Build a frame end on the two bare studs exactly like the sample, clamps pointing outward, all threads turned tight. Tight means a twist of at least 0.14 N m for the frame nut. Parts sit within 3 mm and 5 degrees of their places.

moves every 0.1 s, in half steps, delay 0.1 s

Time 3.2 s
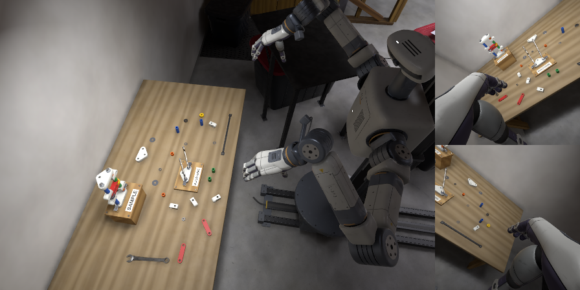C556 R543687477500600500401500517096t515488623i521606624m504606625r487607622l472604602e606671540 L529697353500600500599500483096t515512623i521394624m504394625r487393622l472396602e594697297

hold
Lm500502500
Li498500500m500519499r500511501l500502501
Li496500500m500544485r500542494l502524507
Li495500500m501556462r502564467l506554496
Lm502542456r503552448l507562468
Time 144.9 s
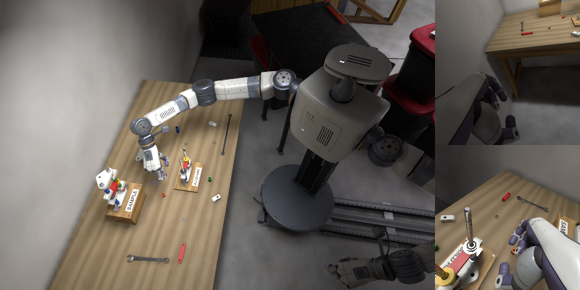C556 R433763392536593499491503400020t517523607i517571608m507544574r490540566l479539559e476724471 L587756297486594532594503533016t518474607i517432608m506456574r490460566l479461559e694706317

R460516513498540502500
R460518511498540502500
R460518511498540502500
R460516511498540502500
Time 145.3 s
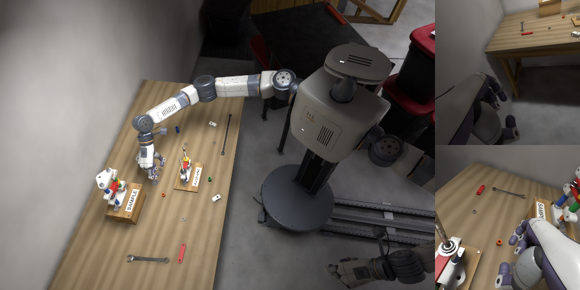C556 R425766394534593488463502407020t517523607i517571608m507544574r490540566l479539559e477725476 L587756297486594532594503533016t518474607i517432608m506456574r490460566l479461559e694706317

R462516511500540502500
R462518511500540502500
R464524509500538502500
R468530507498536502500
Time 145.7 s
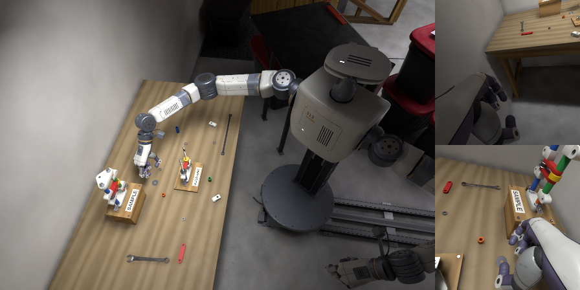C556 R417769396529594480442501419020t517523607i517571608m507544574r490540566l479539559e478725479 L587756297486594532594503533016t518474607i517432608m506456574r490460566l479461559e694706317

R476536502500530502500
R484542498500522502500
R494538494500514500500
R500528496
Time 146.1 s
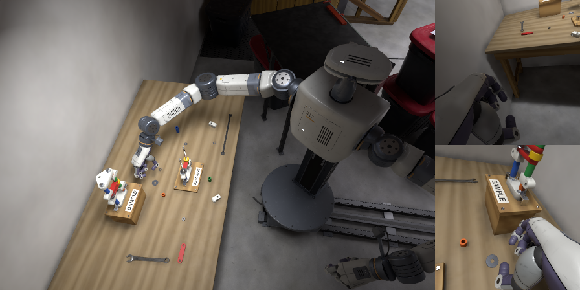C556 R412776396523594475426500433020t517523607i517571608m507544574r490540566l479539559e478727481 L587756297486594532594503533016t518474607i517432608m506456574r490460566l479461559e694706317

R502514498
hold
hold
hold
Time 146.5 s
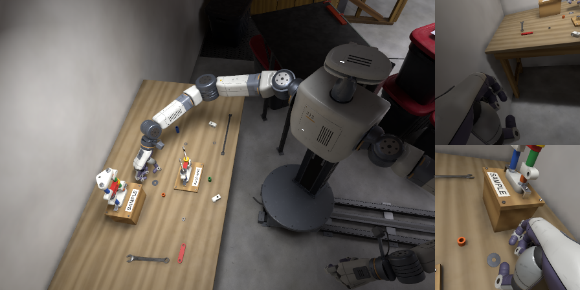C556 R412780395523594474424500435020t517523607i517571608m507544574r490540566l479539559e479729481 L587756297486594532594503533016t518474607i517432608m506456574r490460566l479461559e694706317

R504508494
R508518490e500500498
R514536486
R514542484
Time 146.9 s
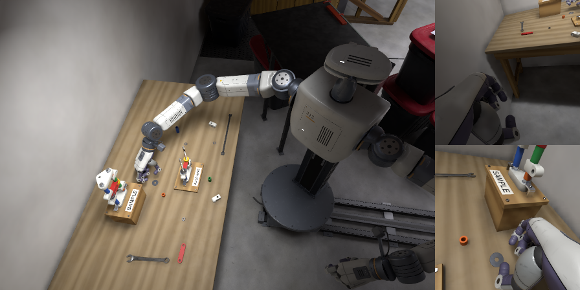C556 R413783394522594474424500435020t517523607i517571608m507544574r490540566l479539559e479729480 L587756297486594532594503533016t518474607i517432608m506456574r490460566l479461559e694706317

R512546486
R508538492
R504528496
R502516498
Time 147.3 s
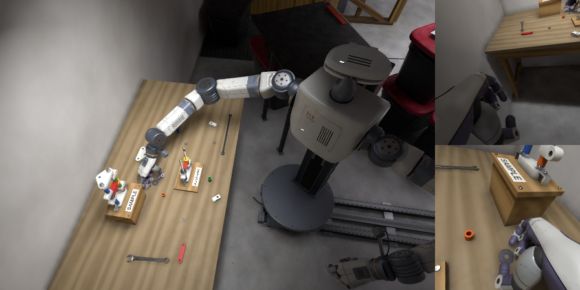C556 R415791392523594474424500435020t517523607i517571608m507544574r490540566l479539559e479733479 L587756297486594532594503533016t518474607i517432608m506456574r490460566l479461559e694706317

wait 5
R500504500
hold
hold
Rt501505500i501495500
Ri500495500
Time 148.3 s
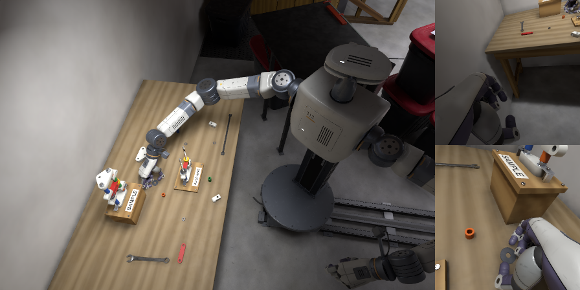C556 R416792392523594474424500435019t517523606i517571608m507544574r490540566l479539559e479733478 L588756297486594532594503533016t518474607i517432608m506456574r490460566l479461559e694706317

Ri500495500
Ri500495500
Rt499498500i500499500
Rt499499499i500498499m500500498r500501498l500500498
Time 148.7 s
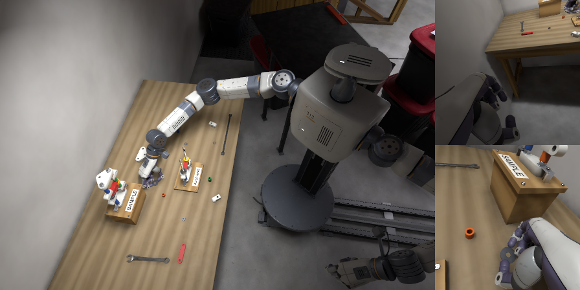C556 R415792392523594474424500435014t518526607i517566608m507544574r490540566l479539559e479733478 L588756297486594532594503533016t518474607i517432608m506456574r490460566l479461559e694706317

Rt499501499i500497499m500500497r500500497
Rm500500497l500500497
Rt500502500m500500497r500500497
hold
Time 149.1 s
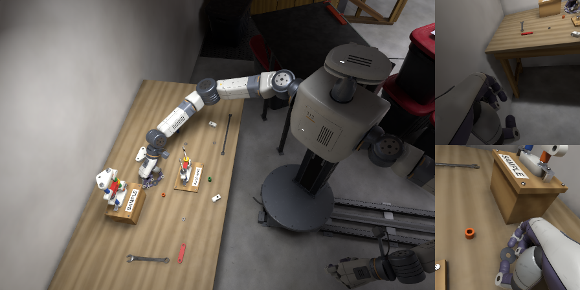C556 R416792392523594474424500435014t517526606i517566608m507544570r490540563l479539556e479733478 L588756297486594532594503533016t518474607i517432608m506456574r490460566l479461559e694706317

hold
R500494500m500500499r499501499l500501499
R500486500
R498480500
R500478502
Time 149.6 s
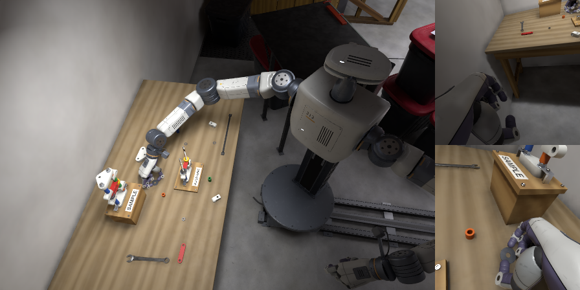C556 R416791392523594474424500435014t518526607i517566608m507544569r490541561l479540555e479732479 L587756297486594532594503533016t518474607i517432608m506456574r490460566l479461559e694706317

R504480504500498500500
R512482510500494500500
R526486524500488500500
R543488539500480500500
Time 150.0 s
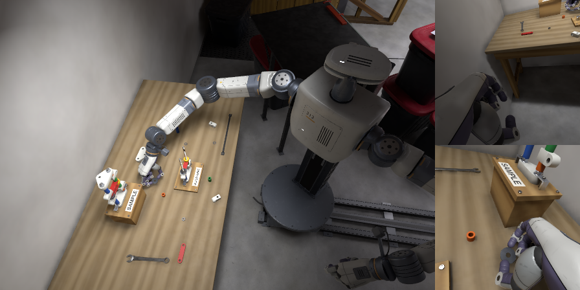C556 R417787393523594475426500433014t518526607i517566608m507544569r490541561l478540555e480731482 L587756297486594532594503533016t518474607i517432608m506456574r490460566l479461559e694706317

R559488553500472500500
R569488559500466500500
R567482555500462500500
R557472545500460500500
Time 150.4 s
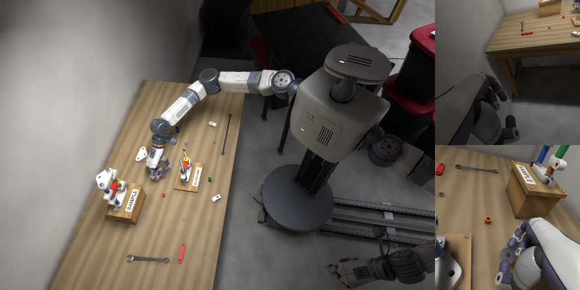C556 R427784402526594479438500422014t518526607i517566608m507544569r490541561l478540555e483729493 L587756297486594532594503533016t518474607i517432608m506456574r490460566l479461559e694706317

R545456531500460498500
R530440515500462498500
R518420496500462498500e486478480
R510406480500462500500
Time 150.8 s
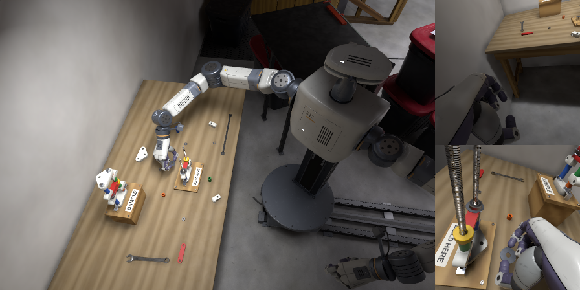C556 R437774410531594488464500407014t518526607i517566608m507544569r490541561l478540555e484725498 L587756297486594532594503533016t518474607i517432608m506456574r490460566l479461559e694706317

R509398468500464500500
R513400462500466500500
R523404460500466498500
R533406457500466500500
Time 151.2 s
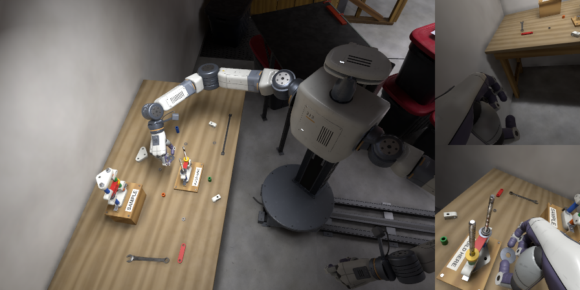C556 R439757405533594494484500401014t518526607i517566608m507544569r490541561l478540555e480722490 L587756297486594532594503533016t518474607i517432608m506456574r490460566l479461559e694706317

R541416459502468500500
R545426461502470500500
R543450467500474498500
R538472475500478498500
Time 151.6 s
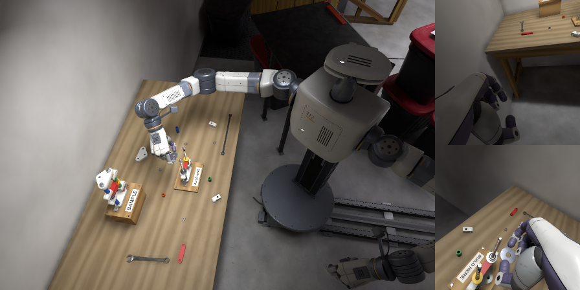C556 R448738396533594504510500400014t518526607i517566608m507544569r490541561l478540555e476717477 L587756297486594532594503533016t518474607i517432608m506456574r490460566l479461559e694706317

R524496486500486500500
R512508492e498496496
hold
hold
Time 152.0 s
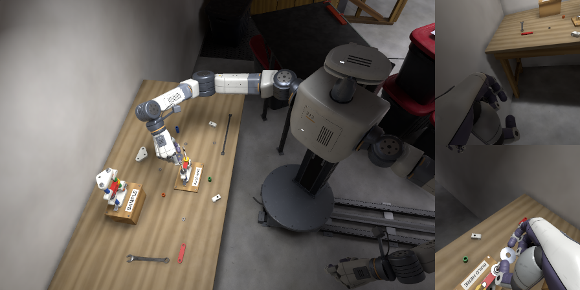C556 R453737393533594506518500402014t518526607i517566608m507544569r490541561l478540555e476717475 L587756297486594532594503533016t518474607i517432608m506456574r490460566l479461559e694706317

hold
hold
R500504500
R498506500500500498500
R498508500
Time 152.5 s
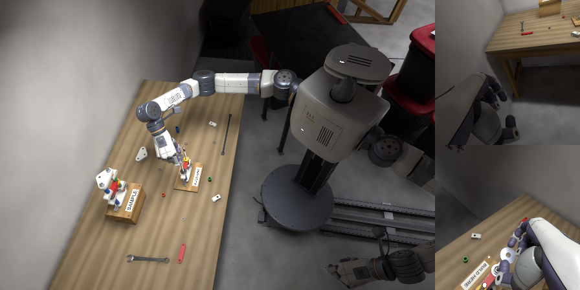C556 R453738393533594506518500402014t518526607i517566608m507544569r490541561l478540555e476717476 L587756297486594532594503533016t518474607i517432608m506456574r490460566l479461559e694706317

R498508498
R500508498
R500508500
R500508500
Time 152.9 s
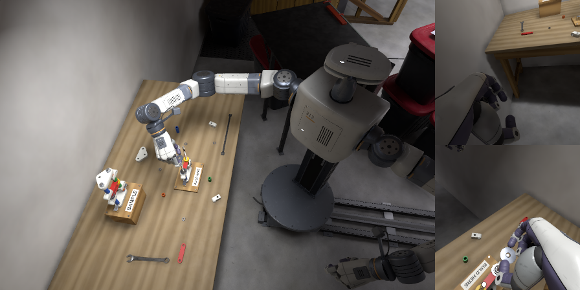C556 R452739393534594506518500402014t518526607i517566608m507544569r490541561l478540555e476717475 L587756297486594532594503533016t518474607i517432608m506456574r490460566l479461559e694706317

R500508500
R500508500
R500508500
hold
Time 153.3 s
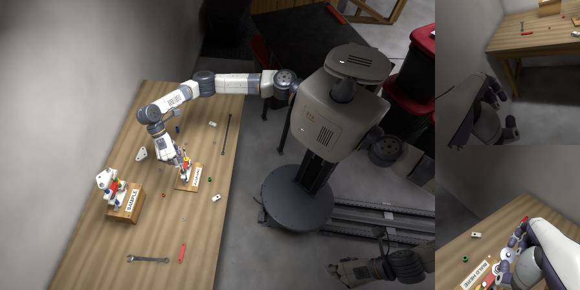C556 R452741393534594506518500402014t518526607i517566608m507544569r490541561l478540555e476718476 L587756297486594532594503533016t518474607i517432608m506456574r490460566l479461559e694706317

hold
hold
R500510502
R500524502
R500542502
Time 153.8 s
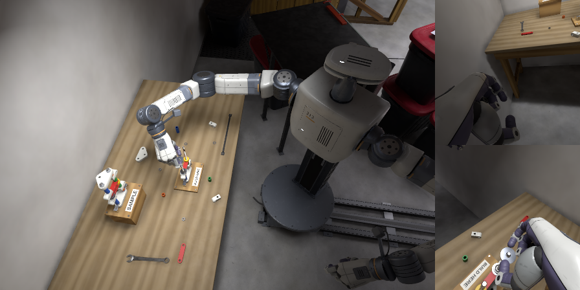C556 R452743393534594506518500402014t518526607i517566608m507544569r490541561l478540555e476719476 L588756297486594532594503533016t518474607i517432608m506456574r490460566l479461559e694706317

R500556500
R500570500
R500574500
R500566500
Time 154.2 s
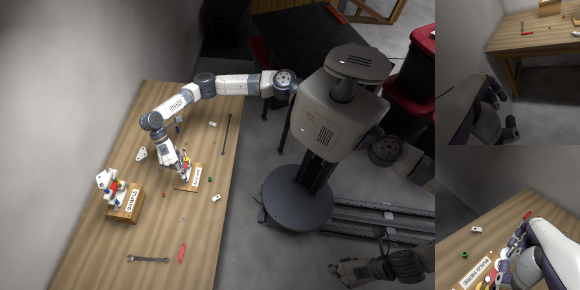C556 R452754393534594506518500402014t518526607i517566608m507544569r490541561l478540555e477724477 L587756297486594532594503533016t518474607i517432608m506456574r490460566l479461559e694706317

R500550500
R500530500
R500516500
R500506500
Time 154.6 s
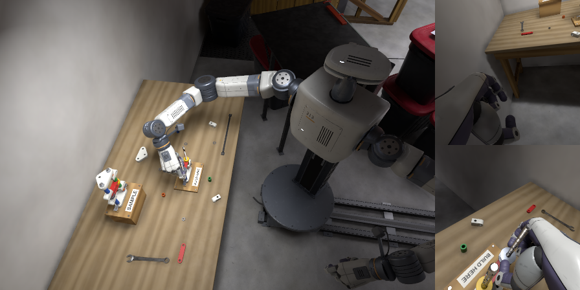C556 R452763393534594506518500402014t518526607i517566608m507544569r490541561l478540555e478727477 L587756297486594532594503533016t518474607i517432608m506456574r490460566l479461559e694706317

hold
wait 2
Ri500498499
Rt500500499i500499500
Rt500498500i500502500
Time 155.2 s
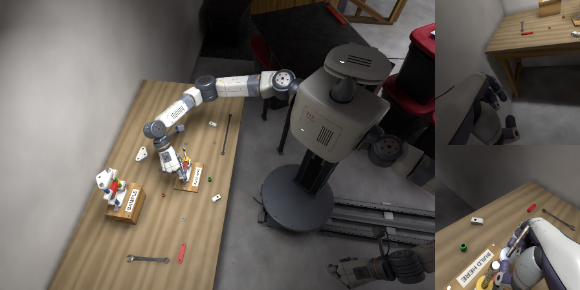C556 R452764393534594506518500402014t518526607i517566608m507544569r490541561l478540555e478727477 L587756297486594532594503533016t518474607i517432608m506456574r490460566l479461559e694706317

Rt499495500i499505500
Rt499493501i499508500m500500501r500500501l500500501
Rt499496500i499506499m500500503r500500502l500500502
Rm500500504r500499503
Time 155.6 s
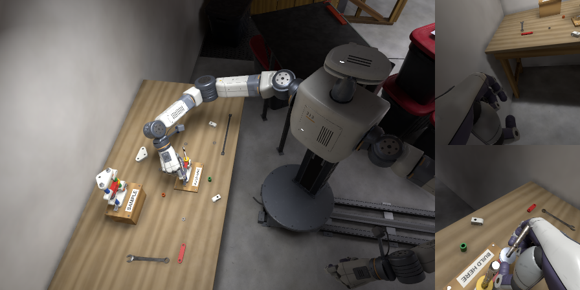C556 R452764393534594506518500402022t517520607i516572608m507544569r490541562l478540556e478727477 L587756297486594532594503533016t518474607i517432608m506456574r490460566l479461559e694706317

Rm500500504r500499503l500500502
Rr500500502
Rr500500502
Rl501500501
hold
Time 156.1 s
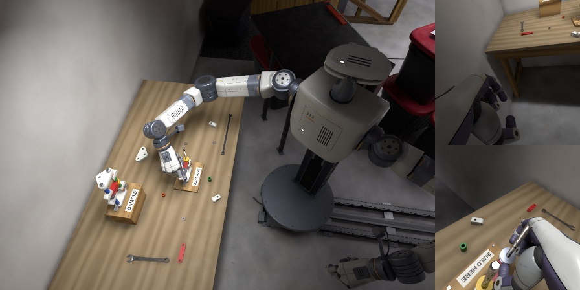C556 R452764393534594506518500402024t517520606i516574607m507544574r490540566l479540559e478727477 L587756297486594532594503533016t518474607i517432608m506456574r490460566l479461559e694706317

R498496500
R492488498l500499501
R482478492500506500500e496486490
R472472480500514500500e494482482
R467474469500524500500e494484480
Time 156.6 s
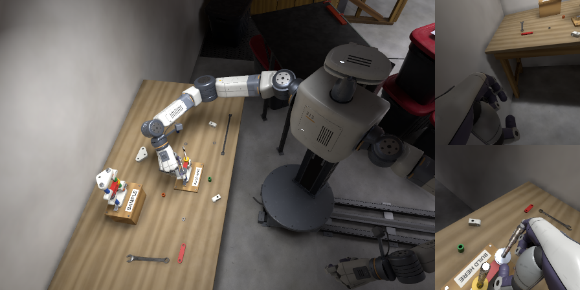C556 R449760392534594505514500401024t517520606i516574607m507544574r490540566l478539560e477725475 L587756297486594532594503533016t518474607i517432608m506456574r490460566l479461559e694706317

R469480459500532500500
R473490454500538500500
R479496452498540500500
R485500452498540500500
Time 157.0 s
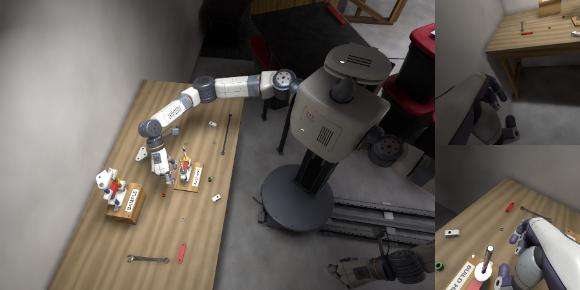C556 R444757384535594498493500400024t517520606i516574607m507544574r490540566l478539560e476724473 L587756297486594532594503533016t518474607i517432608m506456574r490460566l479461559e694706317

R489500454500540500500
R491502454500540498500
R493502452500540498500
R495502450500540500500
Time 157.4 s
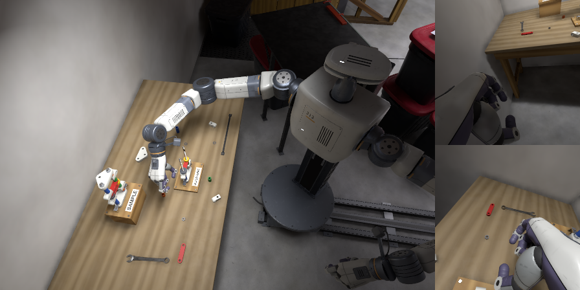C556 R442758374534593488466500406024t517520606i516574607m507544574r490540566l478539560e476724471 L587756297486594532594503533016t518474607i517432608m506456574r490460566l479461559e694706317

R499500450500540500500
R505500450498540500500e496488486
R509500448498540500500
R513500448498540500500
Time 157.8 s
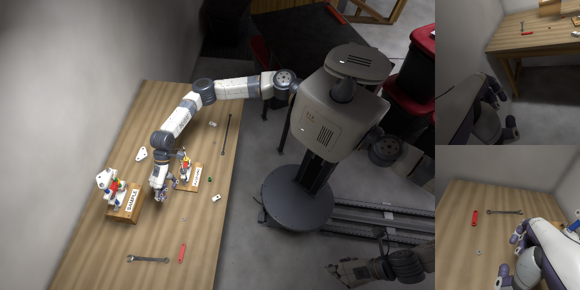C556 R442758363529593479441500419024t517520606i516574607m507544574r490540566l478539560e476723468 L587756297486594532594503533016t518474607i517432608m506456574r490460566l479461559e694706317

R519502446498540498500
R521508448498540498500
R521510450498540498500
R521512454500540500500
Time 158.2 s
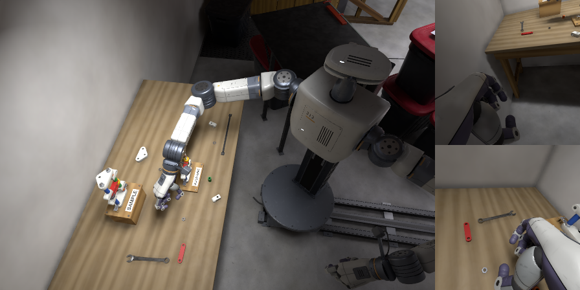C556 R446759351522593470419500441024t517520606i516574607m507544574r490540566l478539560e475722461 L587756297486594532594503533016t518474607i517432608m506456574r490460566l479461559e694706317

R521514456500540500500
R519518458500540500500
R517520460498540498500
R515522460498540498500e509508446
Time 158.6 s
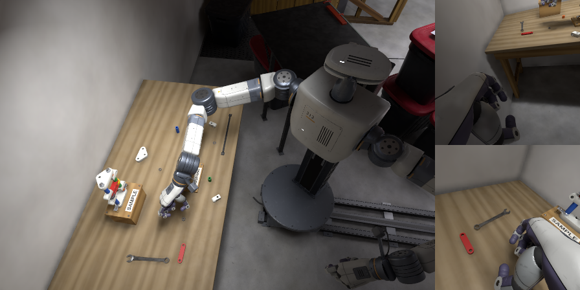C556 R449762342513593464406500465024t517520606i516574607m507544574r490540566l478539560e476724451 L587756297486594532594503533016t518474607i517432608m506456574r490460566l479461559e694706317

R513524462498540500500e511506440
R513526460500540500500
R513530460500540500500
R513534460500540500500
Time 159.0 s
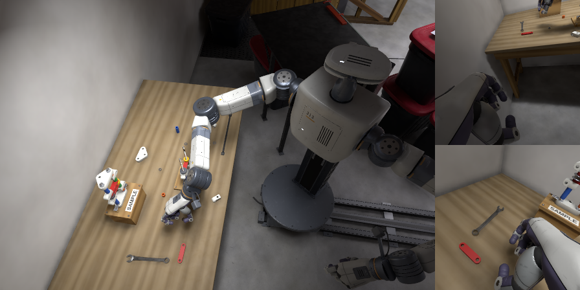C556 R452767334503592461400500492024t517520606i516574607m507544574r490540566l478539560e479726438 L587756297486594532594503533016t518474607i517432608m506456574r490460566l479461559e694706317

R511538462500538500500
R509540466500532500500
R507542470500524500500
R504536478498516502500
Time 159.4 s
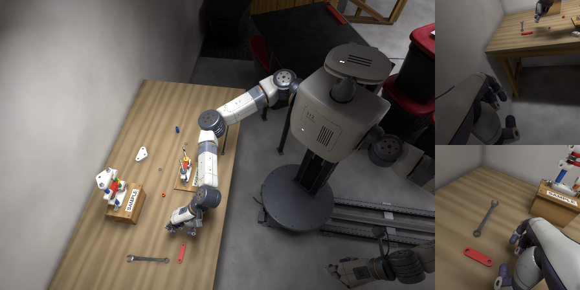C556 R453775327495592461401500515024t517520606i516574607m507544574r490540566l478539560e485730425 L587756297486594532594503533016t518474607i517432608m506456574r490460566l479461559e694706317

R502526486
R500516494500504500500
hold
hold
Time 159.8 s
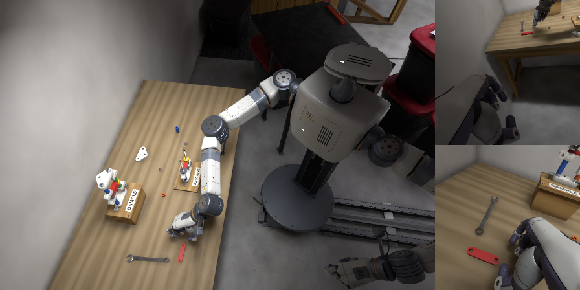C556 R453779325493592461402500519024t517520606i516574607m507544574r490540566l478539560e487732422 L587756297486594532594503533016t518474607i517432608m506456574r490460566l479461559e694706317

hold
R500508494t500504500i500496500
R498520486500498500500t500503500i500498500m500500499r500500499l501500499
R498536480t500503500i500496500m499500500r500501500l501500500
R496544478i500499500r500500499l501500499e518508476
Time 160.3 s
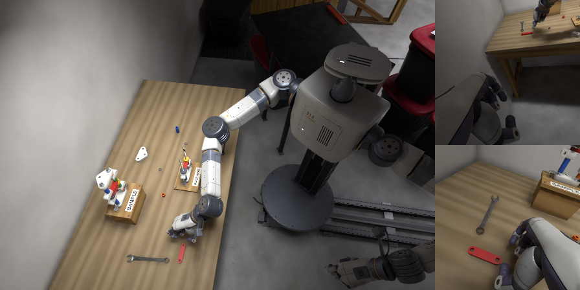C556 R453782323493592461402500519020t517523606i517572607m507544574r490540566l479539559e489734420 L587756297486594532594503533016t518474607i517432608m506456574r490460566l479461559e694706317

R496546482t500501500i500498500m500500501r500500501l500500501
R496538488i500498500m500500499r500500499l500500499
R500526494t500499500i500500501m500500501r500500501l500500501
R500514498t500501499i500498499m500500499r500500499l500500499
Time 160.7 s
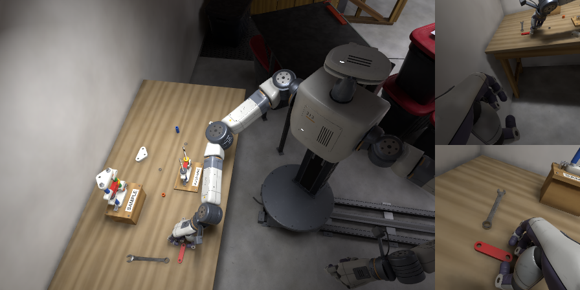C556 R453789320493592462402500518018t517524606i517570607m506544574r490540566l479539559e492735417 L587756297486594532594503533016t518474607i517432608m506456574r490460566l479461559e694706317

Rt501500500i500501500m500500501r500500501l500500501
hold
hold
Rt500505500i500495500
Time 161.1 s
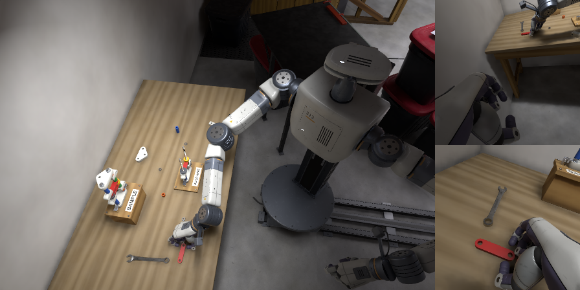C556 R453791320493592461402500518018t517524606i517570608m506544574r490540567l478539560e493736416 L587756297486594532594503533016t518474607i517432608m506456574r490460566l479461559e694706317

Rr500500499
Ri501495500
Ri500495500
Rt500501500i500495500
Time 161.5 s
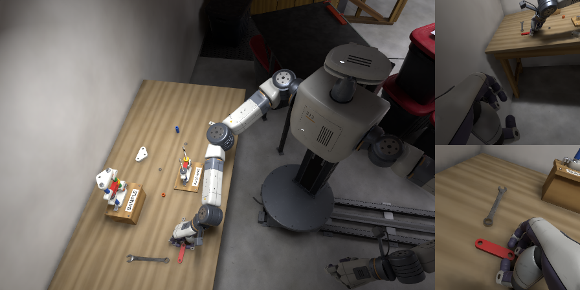C556 R453791320493592461402500518010t517529606i518565608m506543574r490540566l478539560e493736416 L587756297486594532594503533016t518474607i517432608m506456574r490460566l479461559e694706317

Rt500497500i501495500
Rt500496500i501495500
Ri501495500
Ri500495500
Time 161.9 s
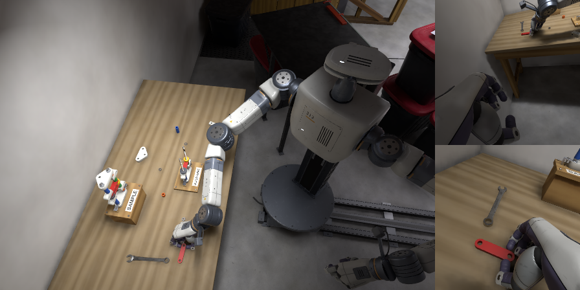C556 R453791320493592461402500518010t517526606i519558608m506543574r490540566l478539560e493736416 L587756297486594532594503533016t518474607i517432608m506456574r490460566l479461559e694706317

Ri500495500
Ri501495500
Rt500502500i500499499
Rt500504499i500498498m500500498r500500498l501500498
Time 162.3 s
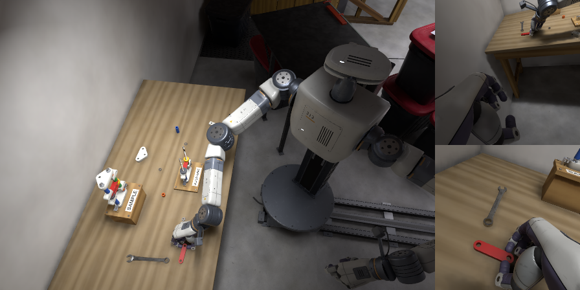C556 R453791320493592461402500518009t517525606i519555609m506543574r490540566l478539560e493736416 L587756297486594532594503533016t518474607i517432608m506456574r490460566l479461559e694706317

Rt500506498i500497497m500500497r500500497
R500496500t500504498l501500497
R500488502t500504498i501494497m500500497r500500497l501500497
R504472502500498500500m500500497r500500497
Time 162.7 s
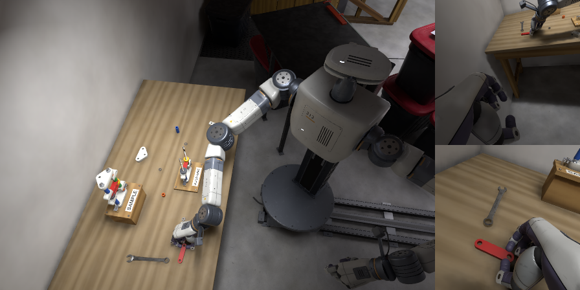C556 R453790320493592461402500518007t517528607i518557609m506544571r490540563l479539557e492736416 L587756297486594532594503533016t518474607i517432608m506456574r490460566l479461559e694706317

R514454504500494500500m500500497r500500497l501500498
R530436501500488500500m500500497r500500497l500500498
R548426495500482500500
R562422489500476500500m500500497r500501497l500500498e480466516
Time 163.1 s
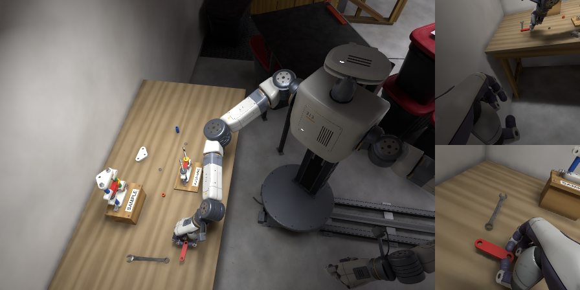C556 R457781320495592461401500513007t518529607i518557609m506544568r490540560l479539554e490733419 L587756297486594532594503533016t518474607i517432608m506456574r490460566l479461559e694706317

R570420487500472500500e482462512
R570422487500472500500m500500497l500501498
R570424485500472500500
R570426485502472500500m500501498r500501499
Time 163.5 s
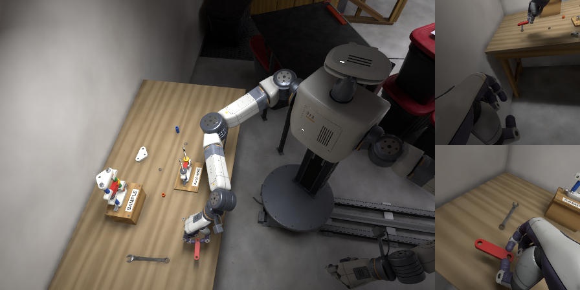C556 R471765318502592460400500495007t518529607i518557609m506544565r490540557l479540552e486727422 L587756297486594532594503533016t518474607i517432608m506456574r490460566l479461559e694706317

R572424483502470498500
R572422483500470498500m500501499r499501499l500501499e498462492
R572424483500472500500e502460486
R572422485500472500500e504458484
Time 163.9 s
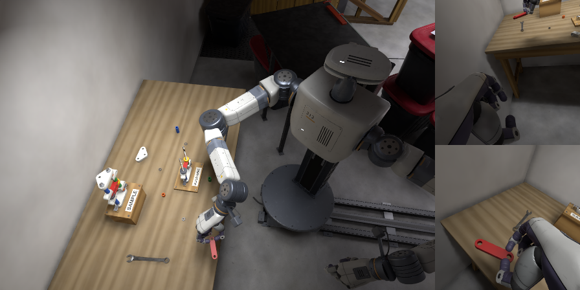C556 R485750315510592462403500475007t518529607i518557609m506545563r490541557l478541551e486720420 L587756297486594532594503533016t518474607i517432608m506456574r490460566l479461559e694706317

R574422483500470500500r500502499l500501500
R564430485500474500500
R556440487500478498500
R544452491500482498500
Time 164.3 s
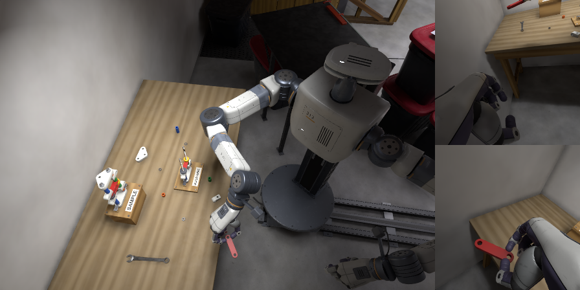C556 R499735312516592465410499457007t518529607i518557609m506545563r490543556l478542551e487713417 L587756297486594532594503533016t518474607i517432608m506456574r490460566l479461559e694706317

R532466493500486500500
R520480496500492500500
hold
hold
